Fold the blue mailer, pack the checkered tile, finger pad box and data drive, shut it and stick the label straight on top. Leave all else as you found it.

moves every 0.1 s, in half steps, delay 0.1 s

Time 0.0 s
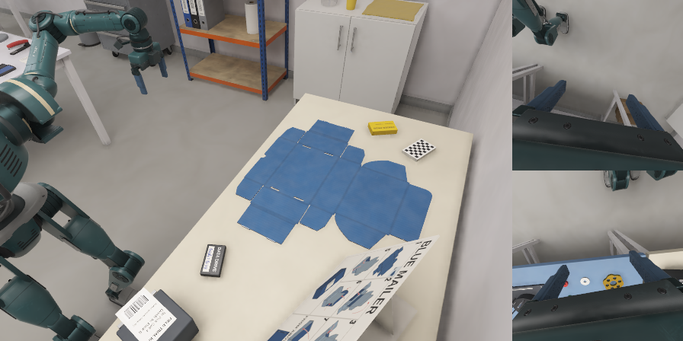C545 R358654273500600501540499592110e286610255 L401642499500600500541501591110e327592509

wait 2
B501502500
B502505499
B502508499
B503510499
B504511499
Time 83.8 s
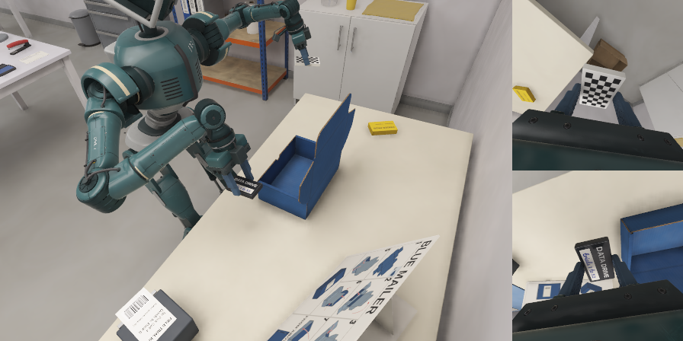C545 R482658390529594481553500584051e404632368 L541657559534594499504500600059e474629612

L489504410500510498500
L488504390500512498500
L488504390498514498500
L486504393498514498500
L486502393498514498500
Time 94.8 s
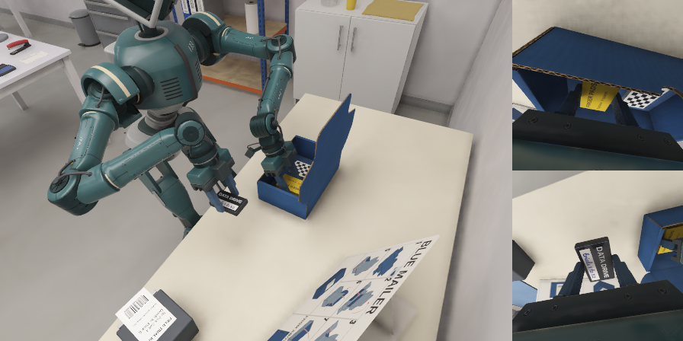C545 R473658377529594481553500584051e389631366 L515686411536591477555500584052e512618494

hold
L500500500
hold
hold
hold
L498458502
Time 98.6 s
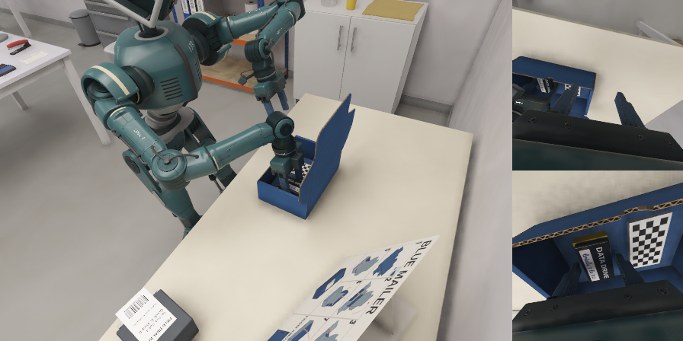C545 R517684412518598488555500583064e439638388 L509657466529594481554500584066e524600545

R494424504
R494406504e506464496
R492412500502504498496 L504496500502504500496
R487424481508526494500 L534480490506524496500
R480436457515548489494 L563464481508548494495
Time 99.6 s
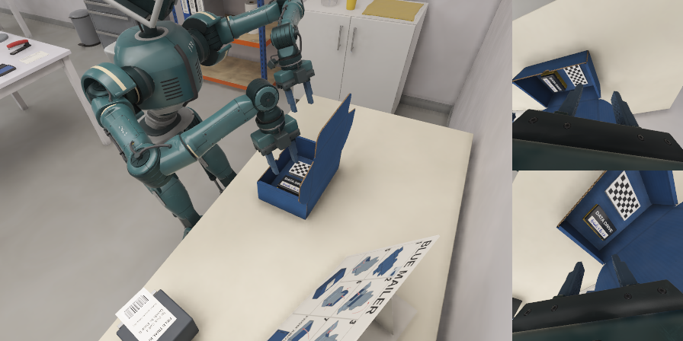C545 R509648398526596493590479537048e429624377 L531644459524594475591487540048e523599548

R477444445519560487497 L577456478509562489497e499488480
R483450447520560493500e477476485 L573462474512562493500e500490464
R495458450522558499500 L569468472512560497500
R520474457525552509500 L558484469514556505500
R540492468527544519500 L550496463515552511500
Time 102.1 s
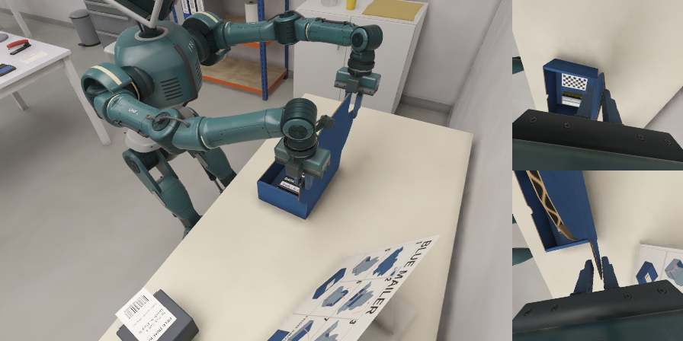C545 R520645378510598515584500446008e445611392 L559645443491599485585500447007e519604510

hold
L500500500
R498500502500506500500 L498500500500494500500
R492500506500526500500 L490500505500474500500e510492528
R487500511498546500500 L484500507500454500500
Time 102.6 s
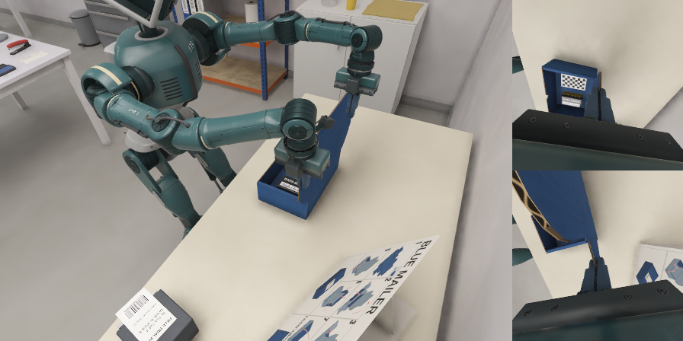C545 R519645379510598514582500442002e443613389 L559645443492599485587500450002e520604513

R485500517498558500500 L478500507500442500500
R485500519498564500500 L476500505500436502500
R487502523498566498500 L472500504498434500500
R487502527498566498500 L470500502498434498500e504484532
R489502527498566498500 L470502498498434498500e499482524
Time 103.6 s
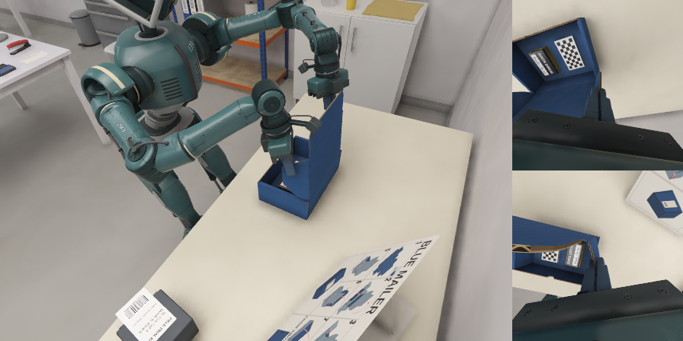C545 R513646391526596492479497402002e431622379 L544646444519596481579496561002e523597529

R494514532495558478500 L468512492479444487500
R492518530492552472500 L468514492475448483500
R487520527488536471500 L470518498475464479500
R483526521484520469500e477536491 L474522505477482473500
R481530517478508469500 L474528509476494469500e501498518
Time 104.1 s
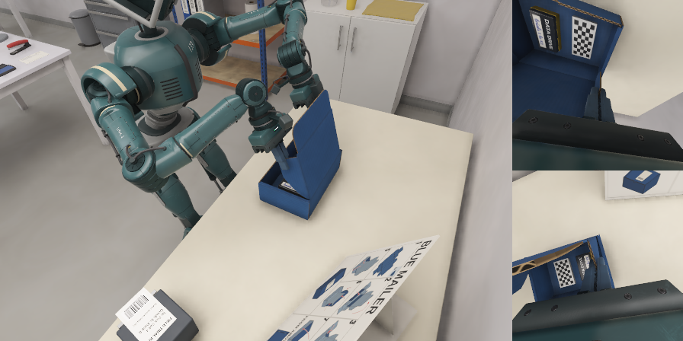C545 R510650399542587472439504421002e426630376 L536650443543587475546503589002e523596532

R481534513476502467500 L477532511478498467500e503506512
R483536511474500467500 L478532509478500465500
R485540511474502469500 L480536509480502465500
R486538509474502469500 L482534507480502467500
R490534507477502473500e484512497 L484530505482502471500
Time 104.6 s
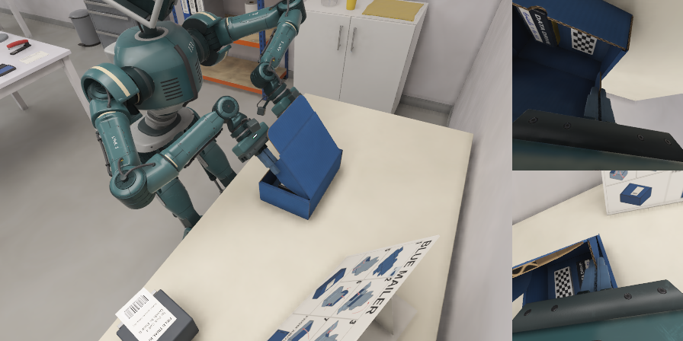C545 R505659403566562457440509421002e416640374 L531659446568562461545507589002e524602532

R496520502485502485500e496494496 L488516501489502483500
R500508500
hold
L498498496
R504502498 L498498496500504500516
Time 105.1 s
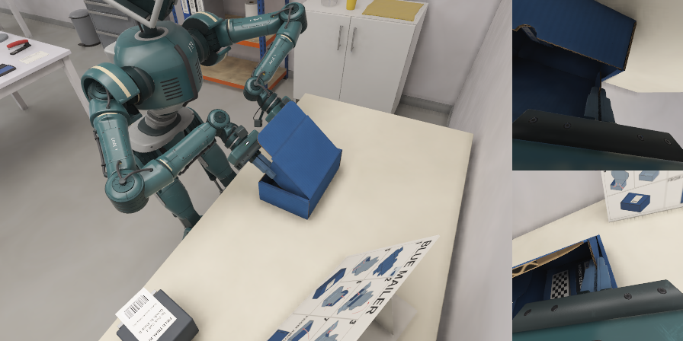C545 R503662404572552453441510420002e415640373 L530663447574552457546508589001e525605530

hold
hold
hold
L496494504
L473478521504502498500e496480506
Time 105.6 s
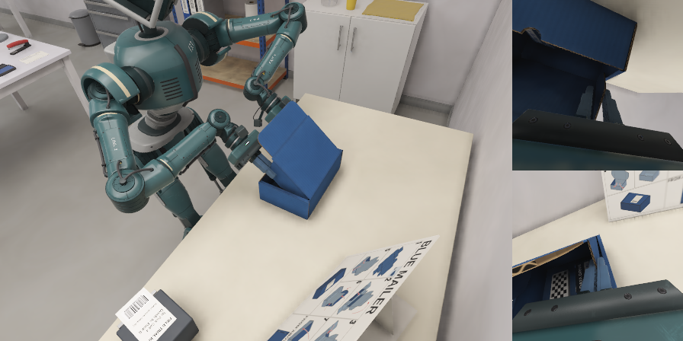C545 R503663404572552453441510420002e415640373 L529662447573552456547508588018e525605531

R502502498496502502500 L460460542508504500500e493464522
L485448561517508511500e490452575
R502502498 L522442567525508523503e484448611
L544432542528506531500e477450593
L548426505526504533503e478456543
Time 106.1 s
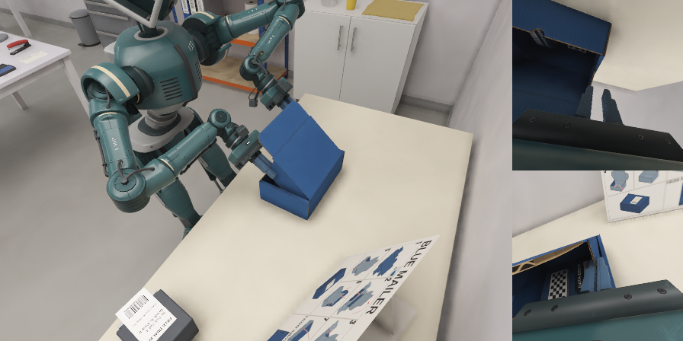C545 R503663404571552452440508420002e416639373 L527650460565565460552501586020e521593549

L532426468522502533500e485460487
L507436446518500531508e489460445
L468458432515500525500
R502500498500500500516 L434480429511500517509
L413496439507500512500
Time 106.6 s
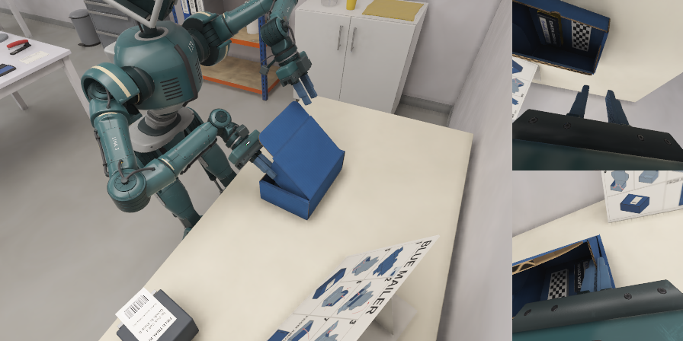C545 R503663404571552452440508420002e416639373 L528634448544585473553500585035e518583535

R494496502500500500515 L411504455504500508500e480480433
R469480516496498502500 L445506477502500506500
R443464517496496504507 L476510497502500502510
R435466481499492510500 L471538516502500504500
R443478441501492516514 L451570525504500508500
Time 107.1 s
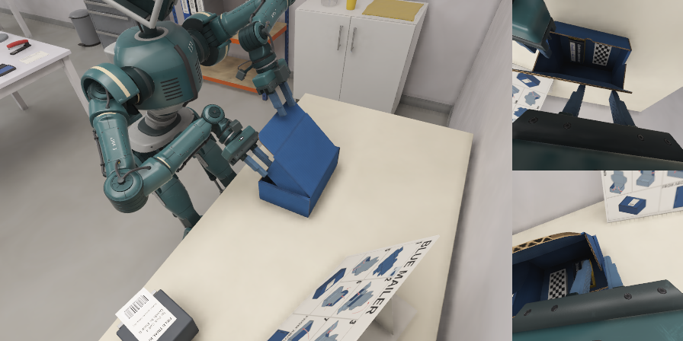C545 R496658406571553453443505418028e409636370 L512636441540589476553500585050e515582525

R474486423507490518500 L447590525504500508500
R512488427511490517519e447462485 L453600523504502508500e511530481
R545490441515490515500 L465602518505502510500e511534477
R566494454515490513517 L475592511504500508500
R582504466515492509500 L486554507
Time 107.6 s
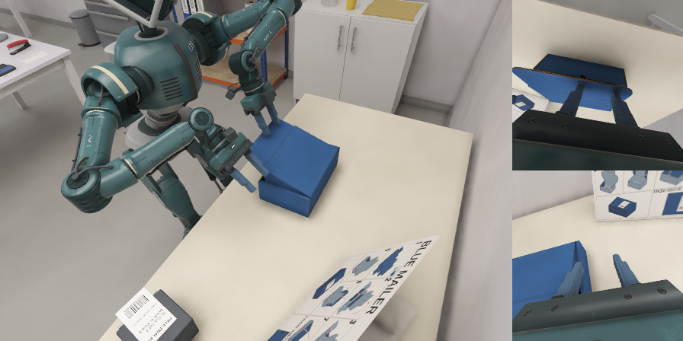C545 R496654388566566465450504414060e400628366 L501661447533592479553500585050e519590521

R593514477514492505511 L494516502502500502500
R598524495512490501500
R599532509510492499507
R601536517508492498500 L502500500
R599538519508492498506
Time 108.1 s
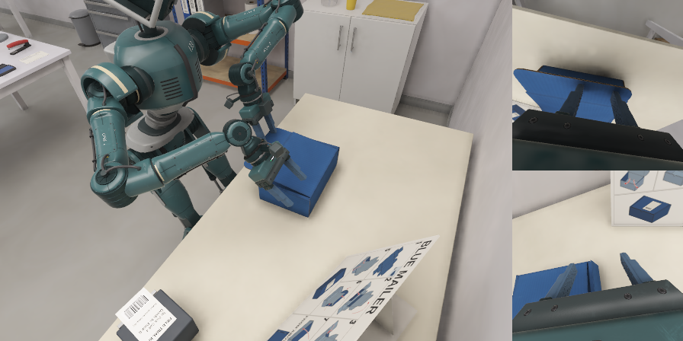C545 R522660385566572478456513411083e418632373 L499665447532593481553500585050e519591520

R593540523508492498500
R586540533506494498500
R565540551504496498500e556512541
R542540568502496498500
R524534575
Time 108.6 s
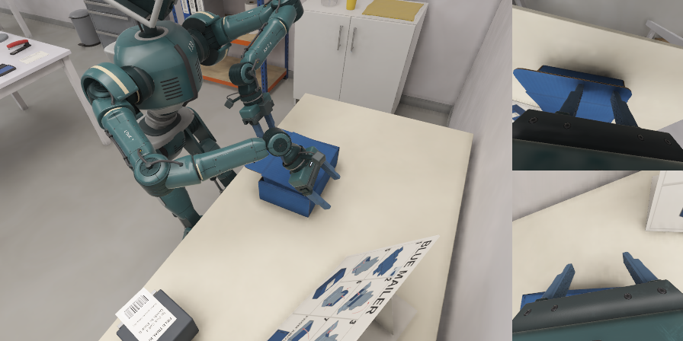C545 R543670394568572486462519410089e435636383 L499665447532593480553500585050e519591520

R512530567
R504518544
R501508520
hold
R500502502
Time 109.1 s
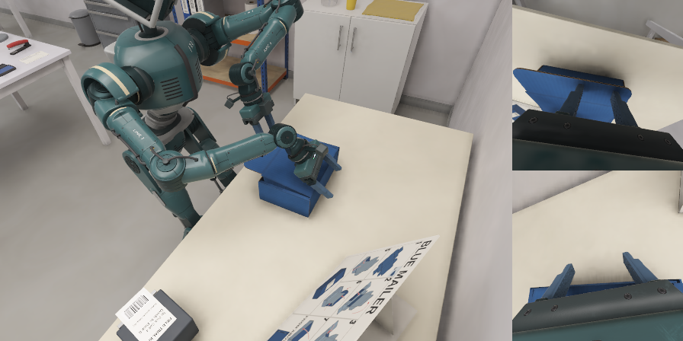C545 R546675406568572487462519409089e438638387 L499665447532593480553500585050e519591520

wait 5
L502502500
hold
hold
R500500502 L498500500
R499502516500494500500 L484498509500494500500
R498502528500488500500 L471502518500490500500
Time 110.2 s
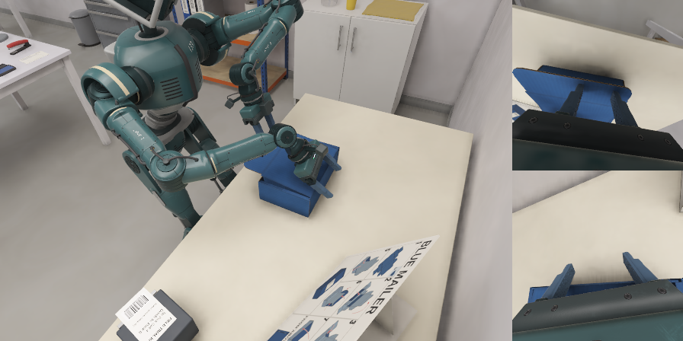C545 R546675407568572487463519409089e438639387 L499665447532593481552500585050e519591520

R497502522 L477536515
L492572504
L504582500e507540478
L508570496e505534482
L506568498e505536484
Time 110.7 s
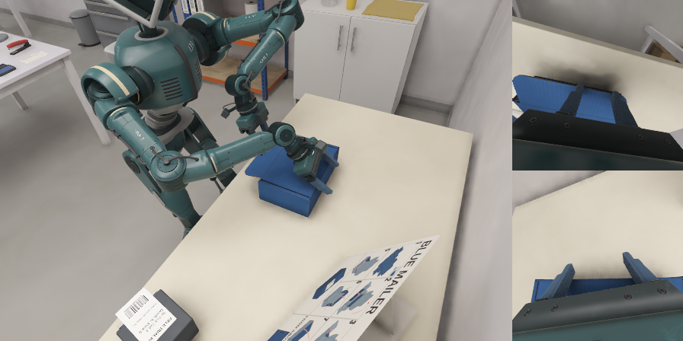C545 R546675410569572490467519407089e438639387 L496678449533593481549500587050e520598515

L504568498e505540484
L504546500
hold
hold
hold
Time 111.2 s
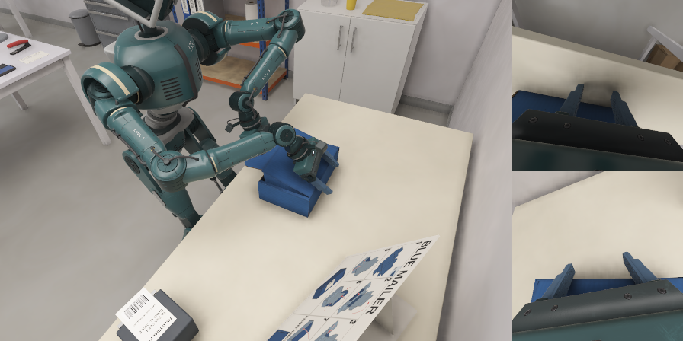C545 R546675410569572490467519407089e438639387 L497688449533593482549500587050e520604513

L486464507
L475428513
L475412513e491444521
L482412509e489444523
L492410504e489448527
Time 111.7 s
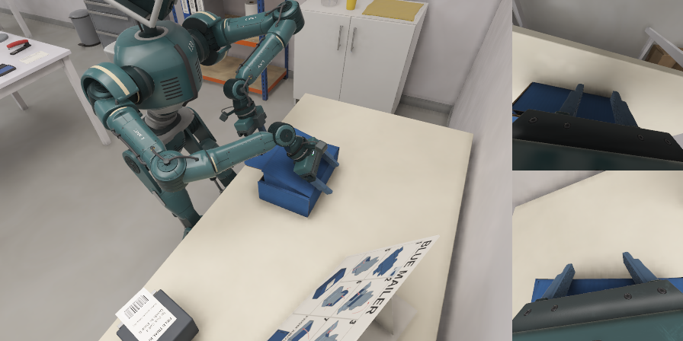C545 R545675410569572490467519407089e438639387 L493674451533593482549500587050e518593517

L500410500e489454527
L519424487e493468524
L537452478e499486516
L527512485e506510500
L506568498e509532481
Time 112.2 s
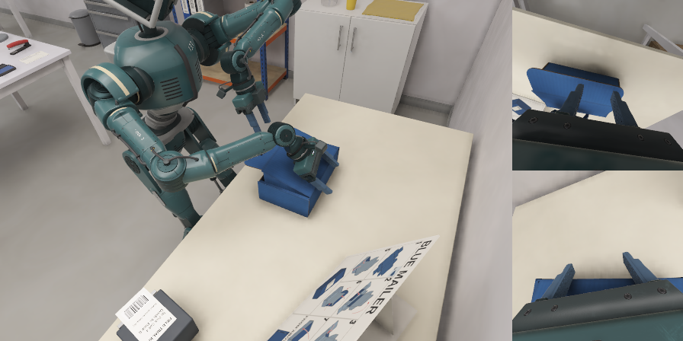C545 R545675410569572490467519407089e438639387 L497656449532593482549500587050e517587521

L496588502502500504500e511542477
L496582502502500508500
L504564498505500510500
L510548495507500510500
L514532493507500510500
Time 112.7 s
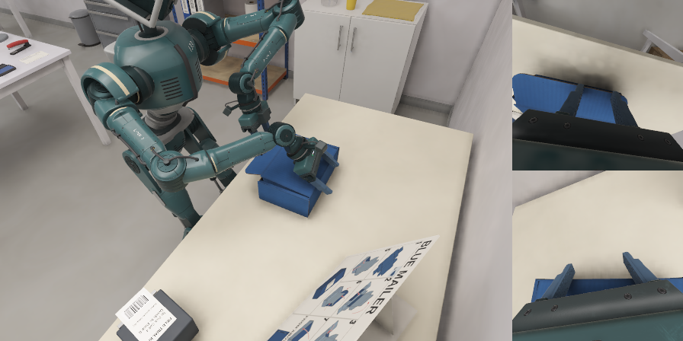C545 R545675410569572490467519407089e438639387 L497675449527595485549500587050e520598517

L516526491505500510500
L514526493502500506500
L510528495502500504500
L506538498
L504546500
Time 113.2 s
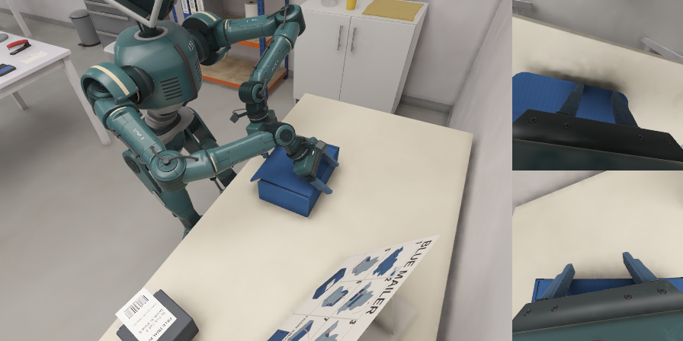C545 R545675410569572490467519407089e438639387 L500681447521597487549501587050e521603517

L504538500
R502504500 L504526502
hold
hold
hold
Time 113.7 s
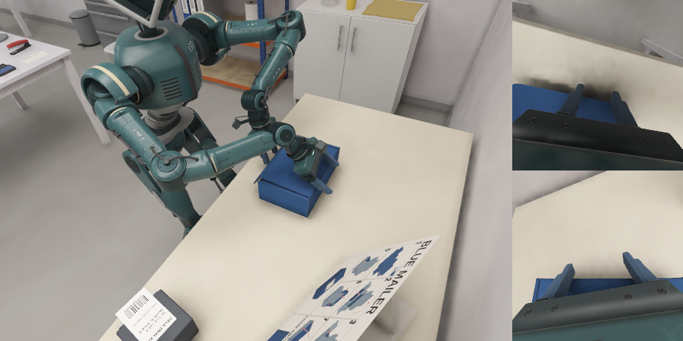C545 R546675410569572490467519408089e438639387 L500687447520597488549500587050e522606516

L498506500
R500500500 L494512502e498496494
L496510502500498498500e498496494
L500500500498498496500
R500502500502498504500 L508486496496500492500
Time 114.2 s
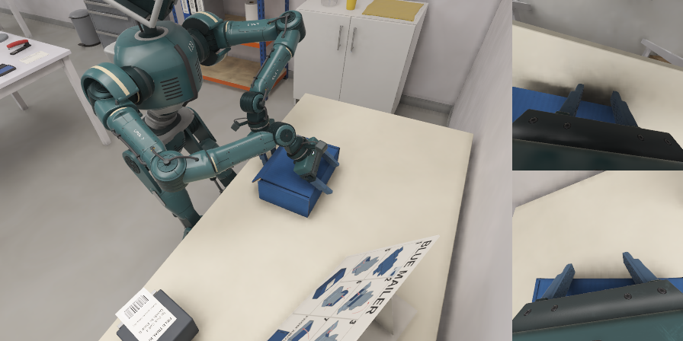C545 R546675410569572490467519408089e438639387 L499689448522597487549500587050e521606515

R500502500504498508500 L518470491493500488500
R498506502509500518500 L523456487493500484500
R494508502513500525500 L523448487491498484500
R492508504516500529500 L523444489
R492508504516500529500 L521444489
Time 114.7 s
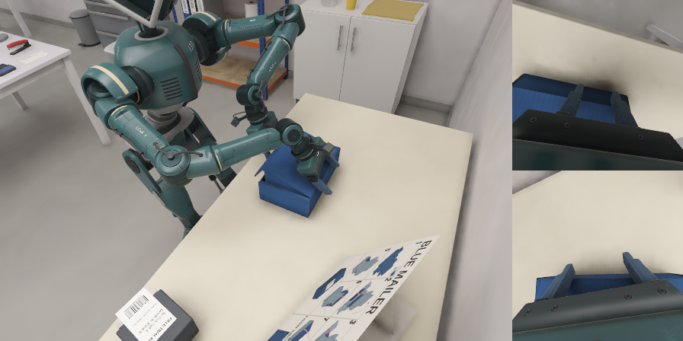C545 R545676410556583498464522409089e443636391 L504678445532593482549500587050e520600517

R492508504515500527500 L518444491e495468512
R494506504513498523500 L516452493e492470508
R494504504509498518500 L525466487
R496502502504500508500 L537482480
R500502502500500498500 L539496480
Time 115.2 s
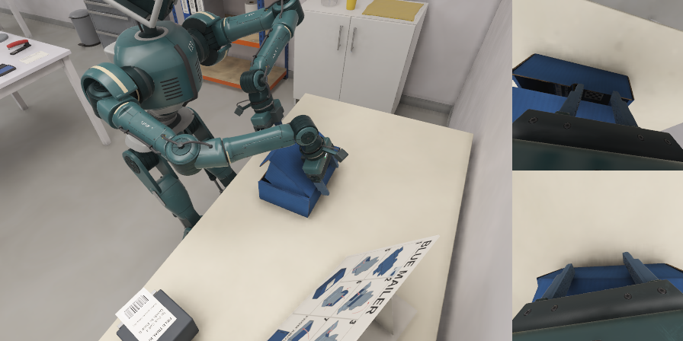C545 R544677411541591506460524412089e448633396 L509668442532593482549500587050e520595519

R500500500496500492500 L537504480
R500502500491500486500 L527514487
R502502498489500481500 L516520491
R504504498489500479500 L506522496
R504504496489500479500 L504518498
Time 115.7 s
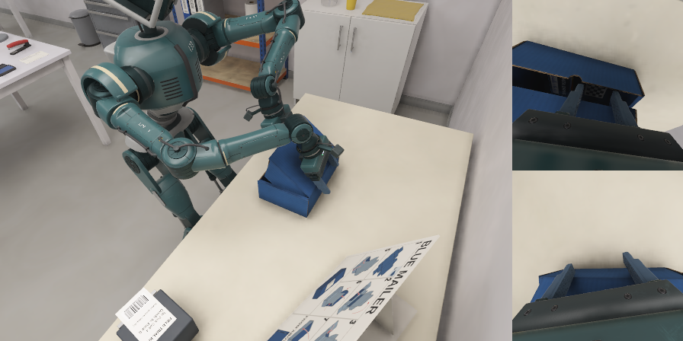C545 R545676411551586500463522410089e444634392 L514672440532593482549500587050e520598517

R504504496487500475500
R504504494486500471500 L502502498
R504508496487500473500
R502510496489500477500
R502512498493500482500
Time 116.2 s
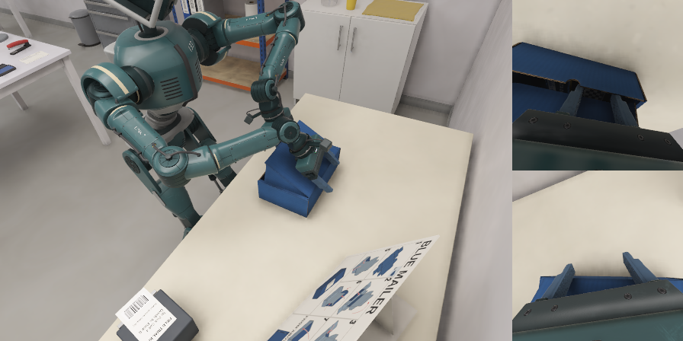C545 R546674411567574492467519407089e439637388 L514674439532593483549500587050e520599517

hold
hold
hold
L486472509
R502508496498500494500 L469448526500500500497e495462522
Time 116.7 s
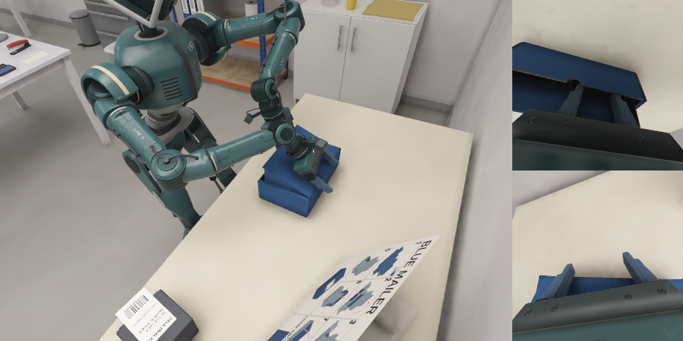C545 R546674411569572491468519407089e438638387 L513672440532593482549500587050e520598518

R502504496495500490500 L459442552e496456542
R504500496491500482500 L462454576502500504492e501466562
R504498494487502475500 L489466595507500512500e507482590
R506494496487500473500 L521470597511498517497e510496608
R510492493496500492500 L556476575513500521500e507508590
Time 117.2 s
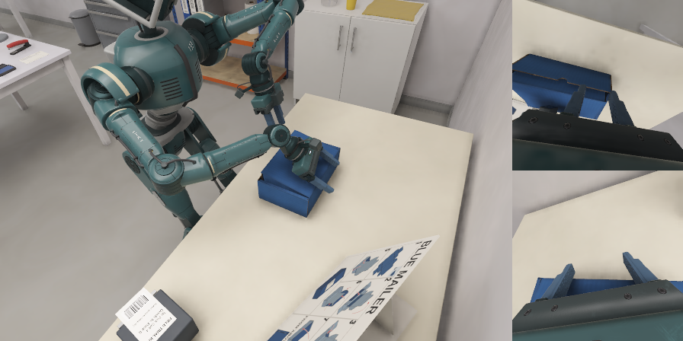C545 R546673410579560485470516406089e436641386 L509660460526595485549500587039e521591537

R514488491509500516500 L580480542513500521500
R508480496514504529500 L599484517513500523500
R490472507512506531492 L604484502513500523497
R469462522506508534500e527450513 L606484496513500521500
R453458529500512534486e525446513 L598486495513500519500
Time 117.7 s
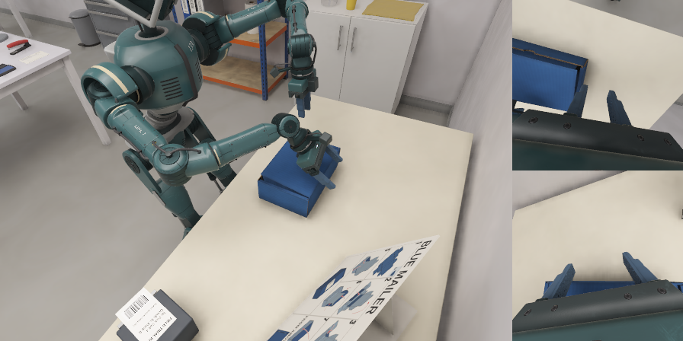C545 R545667411562577487463515408081e442632389 L534654465505600497549501587036e523596541

R446456535498512534500 L562490497509500512500
R442456537498512534492
R432466542500512536500
R420478548504508536492
R415500549510504534500
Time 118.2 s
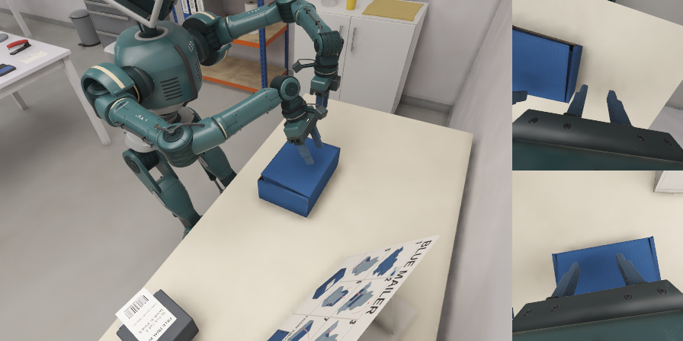C545 R528658422533593483452501412058e447621393 L542653464499600500549500587036e523597537

R416518547513502527500
R436540534511502519500
R461552520507502512500
R481560511
R492554504500500502500
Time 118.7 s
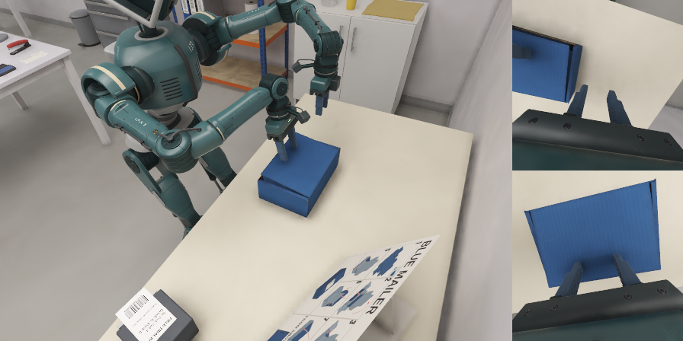C545 R514668430518598490451500413058e445627391 L542653464500600500549500587036e523597537

R496534500
R498508498500500500497
R497466486500500502500
R496432468502500504495
R487430443504500506500 L500500500
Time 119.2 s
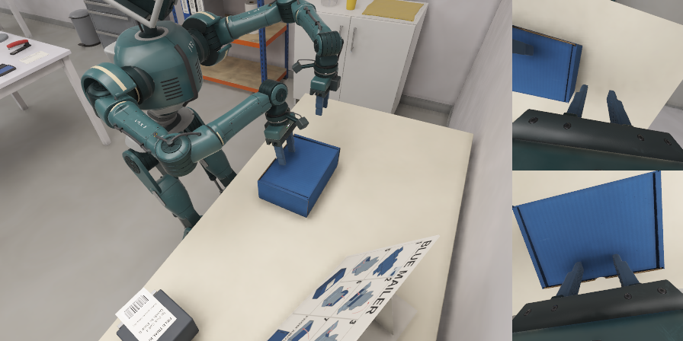C545 R513665427517598490451500413050e443625389 L542653464500600500549500587036e523597537

R474454419505500510496
R467474406507500512500
R467482406507500512495
R465484404507500512500e456474464
R465484406507500512495e456470468 Le500500500
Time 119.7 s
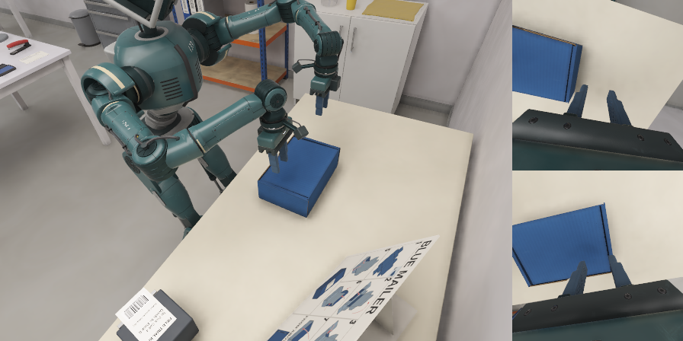C545 R505657403507600496451500413041e432620379 L542653464500600500549500587036e523597537

R465484408507500512500
R469488418505500512500e471484484
R481490445e479478489
R491496476500500502500e490482495
R498498494
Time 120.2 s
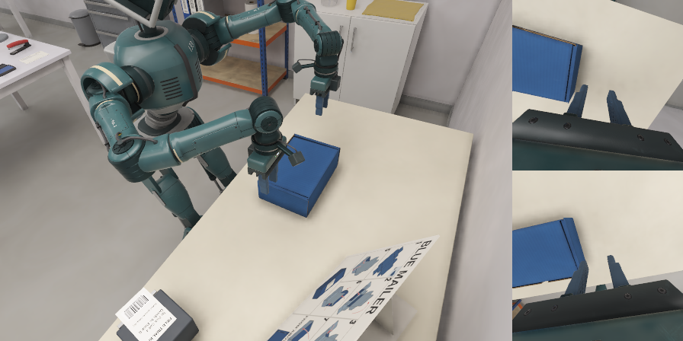C545 R498654385500600500451500413036e426614375 L542653464500600500549500587036e523597537

hold
hold
hold
B502500495
B506499481
B511497463
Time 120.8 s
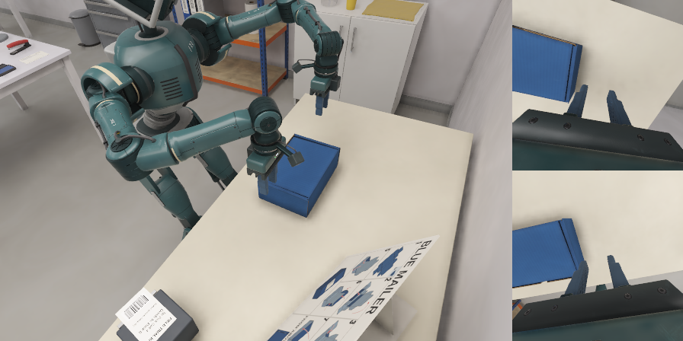C545 R497653384500600499450500413036e424614374 L542653463500600500550500587036e525597534

B516496448
B518495441
B517495444
B514496454
B509498470
